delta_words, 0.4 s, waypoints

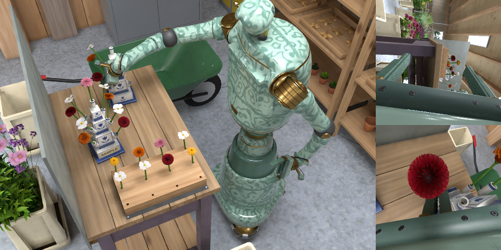R -444 1264 1403, -60 76 25, -13 -40 91, 5. L 348 1547 1048, -84 -17 -52, 9 -98 18, 110. Base. Camera 2330, -2 75 66, 100 3 0

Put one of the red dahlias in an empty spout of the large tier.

R right 6 down 24 away 12 tipaway 0 open 2 L away 1 tipnear 1 B500500500
